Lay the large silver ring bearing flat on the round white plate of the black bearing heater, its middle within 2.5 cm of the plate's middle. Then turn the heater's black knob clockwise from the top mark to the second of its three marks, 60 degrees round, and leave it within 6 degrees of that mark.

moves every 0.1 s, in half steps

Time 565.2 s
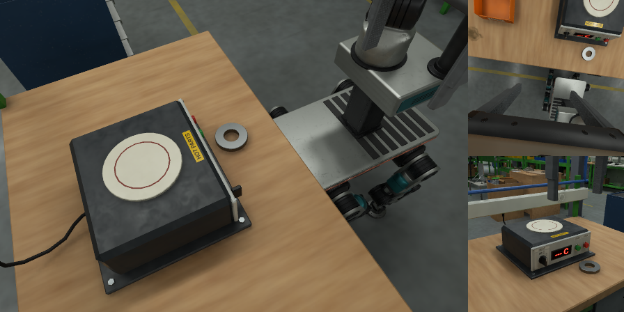C555 R557583343500600500456500590128e587532422

hold
R490510506
R474526516499500503500
R451546530496500506500
R434564540495500510500
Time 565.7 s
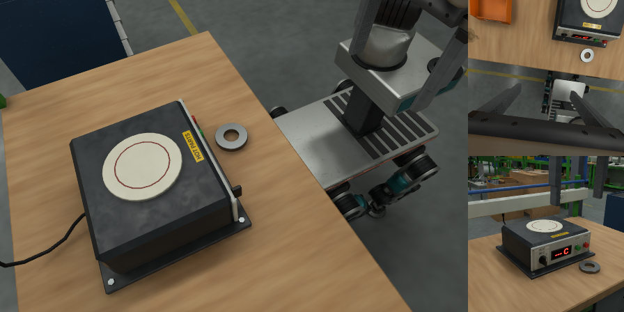C555 R553587345499600499456500590128e588531425

R421578550495500510500
R416586554495500510500
R412588555495500510500
R414588555495500510500
R412588555495500510500
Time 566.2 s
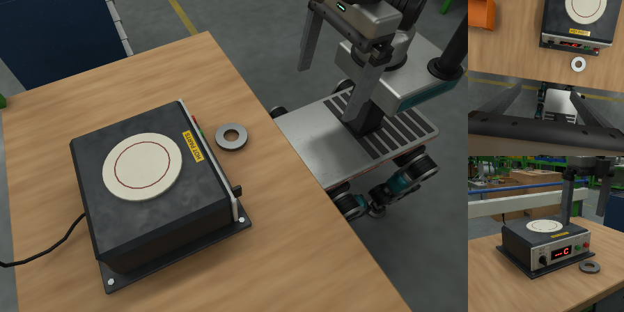C555 R534607357491599495456500590128e589530433

R414588555497500508500
R414588555497500508500
R415590552497500510500
R416590554495500510500
R416592554495500510500
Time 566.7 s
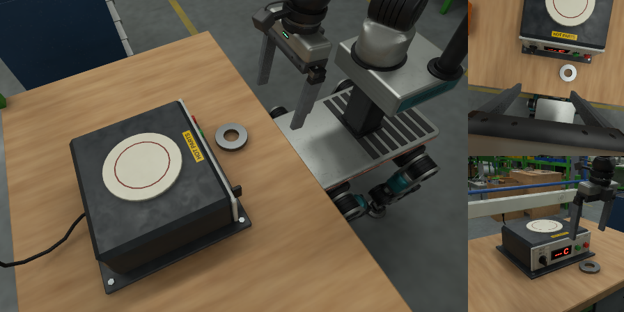C555 R515626369485599492456500590128e586530433

R417592551494500511500
R417594551494500513500
R421596550494500513500
R422598547495500515500
R429596543493502516500
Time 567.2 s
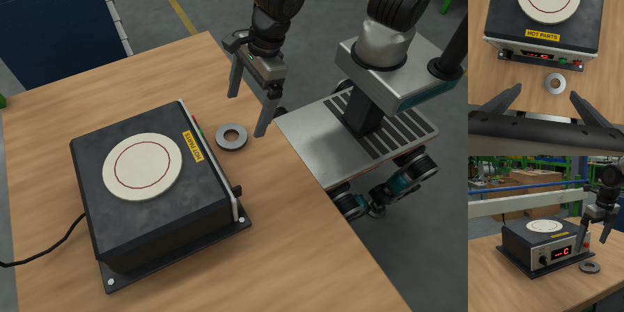C555 R498647379476596488456500590128e579532429

R439590536493502516500
R454574526493500516500
R472556515494500513500
R484538508495500510500
R493524503
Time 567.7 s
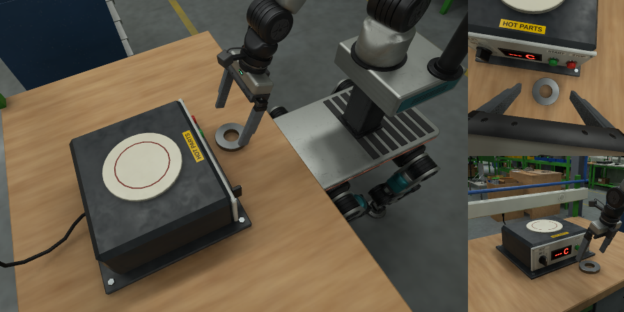C555 R490660384468593485456500590128e571535426

R496514500498500505500
R499506498499500503500
hold
hold
R500520500
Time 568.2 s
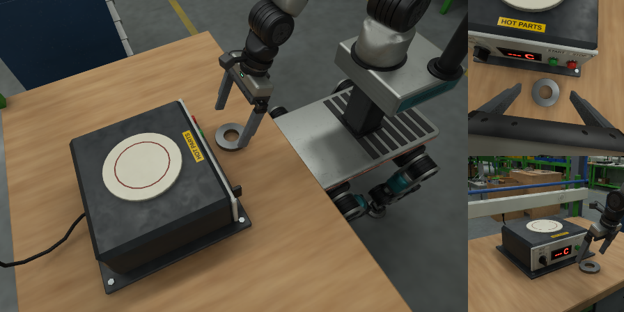C555 R490662384466593484456500590128e570535425

R500540500
R500556500
R500556500
R500546500
R500532500
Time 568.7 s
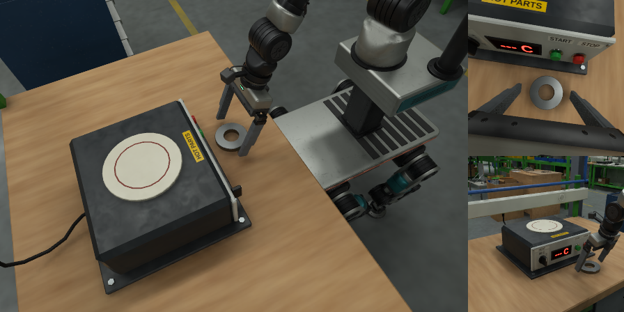C555 R490672384466593484456500590128e564538422

R500518500
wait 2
R500500500500500500460
R500500500500500500460
R500500500500500500460
hold
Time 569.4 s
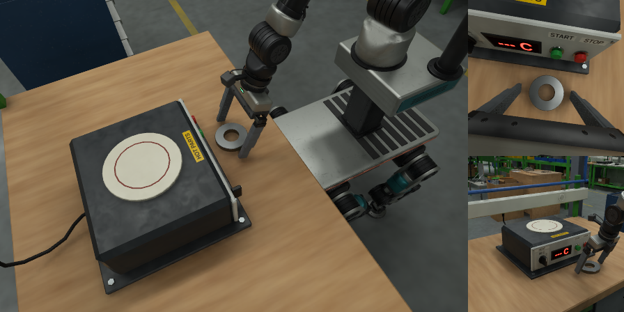C555 R489674384466593484456500590128e563539421

hold
R500500500500500500460
R500500500500500500460
R501500497500500500490
R501500497500500500490
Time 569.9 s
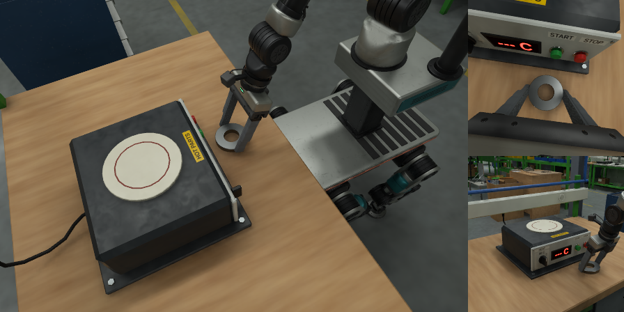C555 R489674384466593484456500590086e563539421

R502500499500500500490
R500500500
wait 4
R500478500
R500452500
R497416499
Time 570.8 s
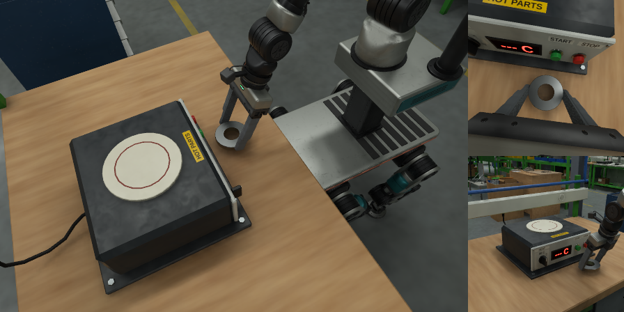C555 R490671384466593484456500590086e564538422

R500390500
R498376501
R500370500
R497372497
R490374491
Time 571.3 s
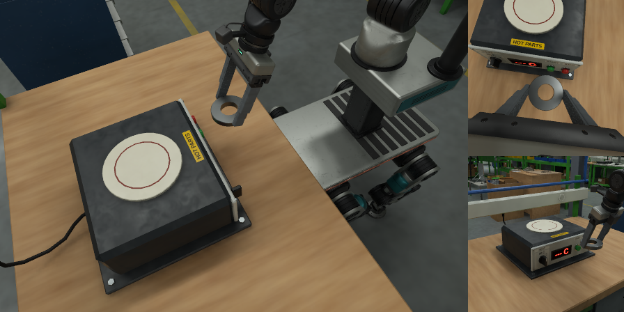C555 R489644383466593484456500590086e578532431

R471384475
R452400459
R431432439
R417460425
R410484417
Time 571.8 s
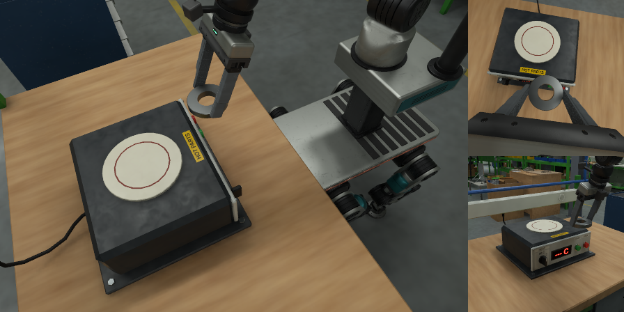C555 R479628374467593484456500590086e574533428

R405494415
R405500415
R405502415
R405504415
R408508418
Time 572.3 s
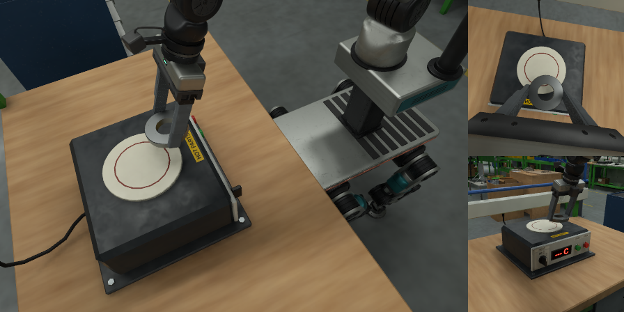C555 R457628354467593484456500590086e556546413

R418514427
R431520439
R451520457
R468520472
R483516485
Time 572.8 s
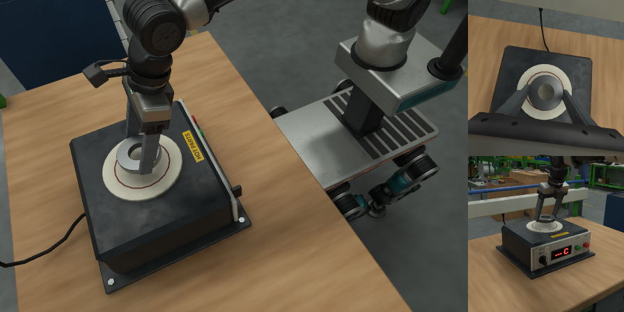C555 R444633343467593484456500590086e542561403

R493510492
R497504497
R499500498
hold
hold
hold
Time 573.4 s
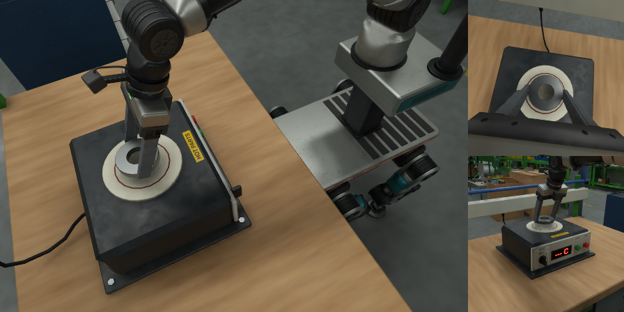C555 R444635343466593484456500590086e541563402

R501508502
R503518501
R503524501
R502522499
R500514500
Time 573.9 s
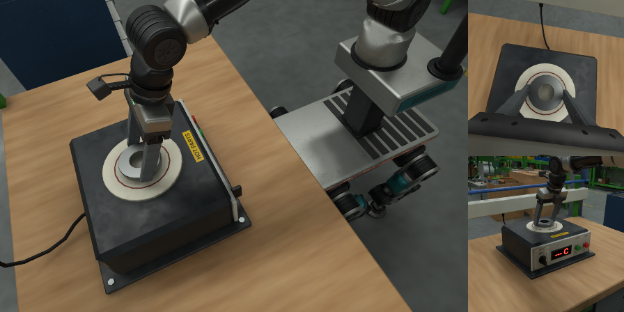C555 R444639343466593484456500590086e541563402

R500510500
hold
hold
hold
R501504502500500500528
hold
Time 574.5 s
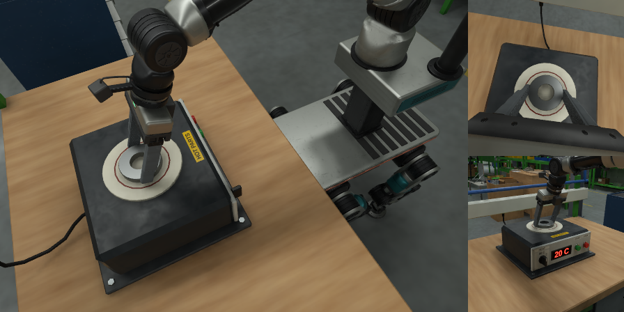C555 R444639343466593484456500590086e541563402

hold
R500500500
hold
hold
R511478502
R526458505500500500487
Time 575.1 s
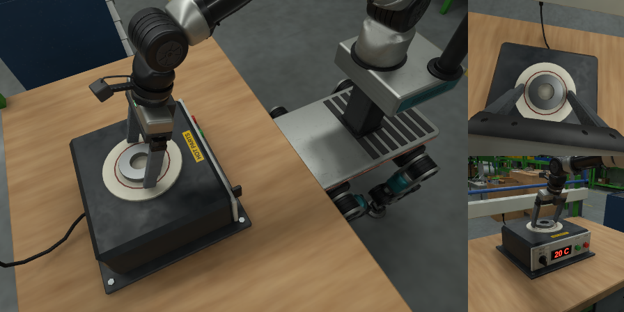C555 R445638343466593484456500590114e542563402

R557446504498500505500
R586452501495500508473
R612468495492500514500
R624484493493500516460
R629496491491500516460
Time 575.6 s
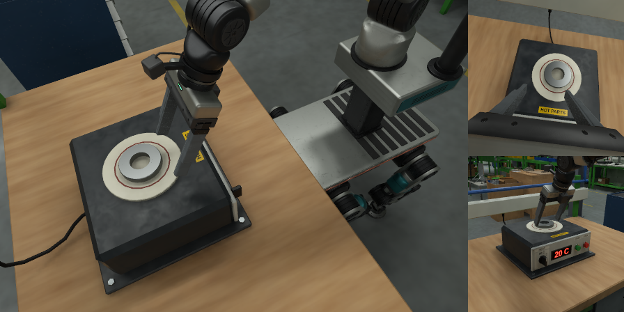C555 R465630342458589480456500590089e559546408

R631500490493500516460
R632502492493500516500
R631506490493500516483
R627520490491500516500
R613536488490500519500
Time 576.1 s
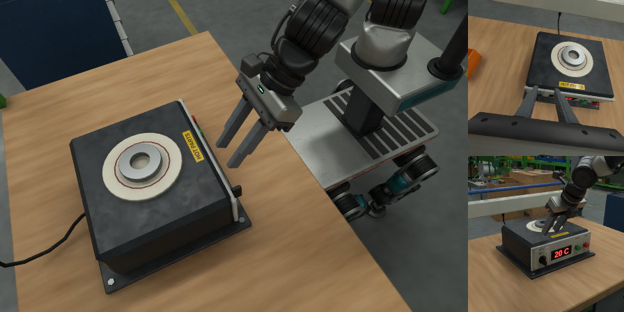C555 R493632340447581474456500590042e582535416

R581562488490500519500e572500476
R547584488492500518500
R515600488493500516500
R497600486492500514500
R482586488
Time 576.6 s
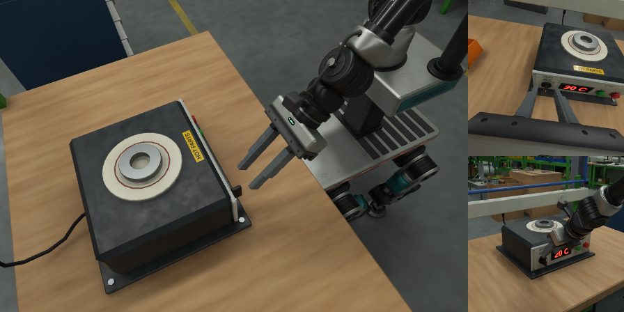C555 R500651338438572470456500590042e597541401

R475572486496500506500
R472554489
R477542490
R484528491
R490518495
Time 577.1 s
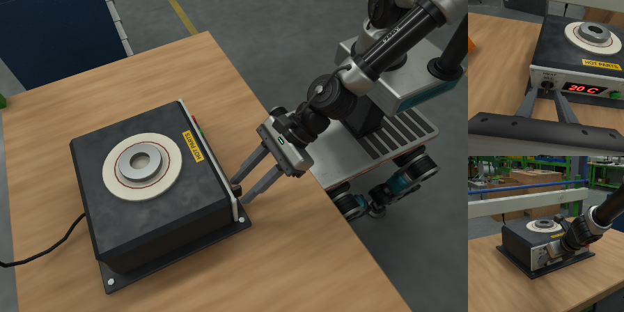C555 R495661335436571469456500590042e601552384

R495510498
hold
hold
hold
R500500500500500500460
R500500500500500500460
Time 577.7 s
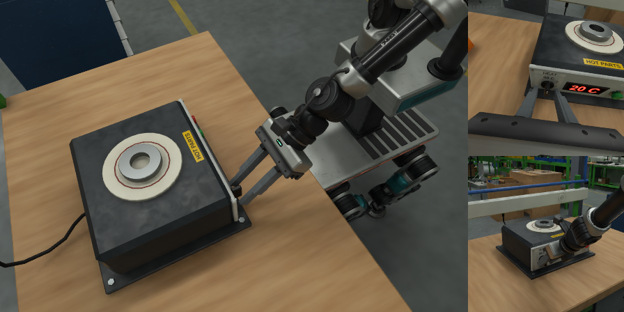C555 R494662335436571469456500590030e601554383

R500500500500500500460
hold
hold
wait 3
R503500497490500495500
R502500495479500489500
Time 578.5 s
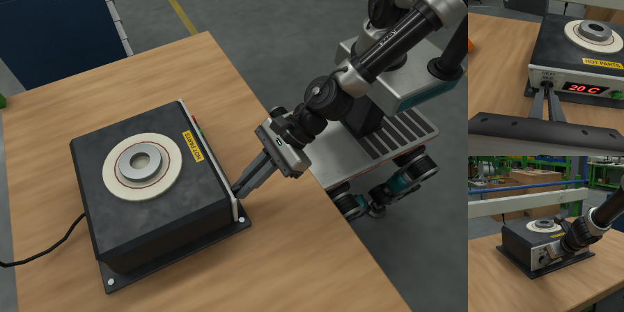C555 R494662336437571467456503590011e601554383

R502500495466500483500e477492507
R502498495460500481500
R502498495458500480500
R502498495457500478500
R502498495455500479500e448500505
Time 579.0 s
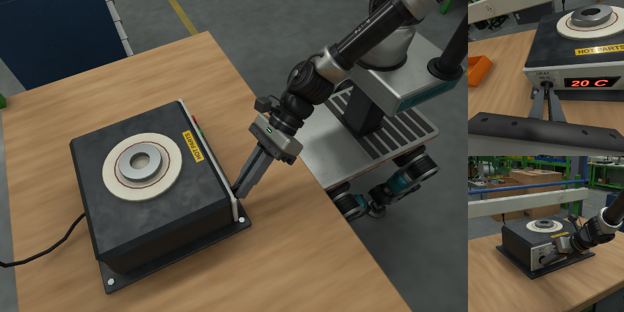C555 R494662335446567449459532585011e593552385

R502498495455500479500
R502498495458500480500
R502498495458500480500
R502498495458500480500e440520493
R502496495457500478500
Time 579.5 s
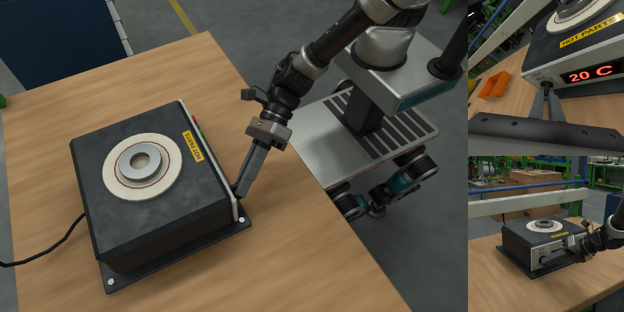C555 R495661335456553427467566568011e581553385

R502496495457498478500
R503496497458498480500e434536489
R503496497463498482500
R501496497471498486500
hold
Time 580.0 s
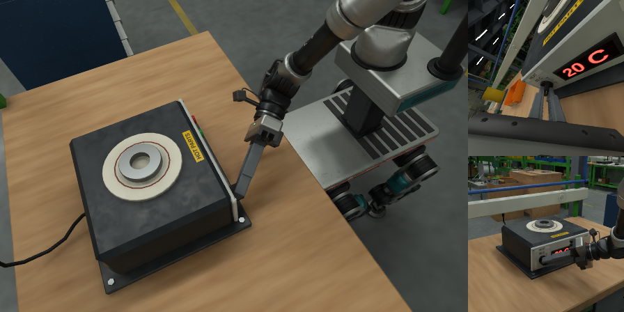C555 R495661334462536415477586547011e568560384

R501498497492498497500
hold
hold
hold
R501498497500498500523
hold
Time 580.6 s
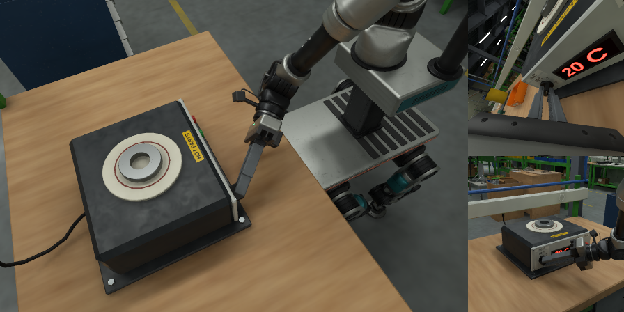C555 R495660334463535414478587545024e566561384

hold
hold
hold
hold
R506492517
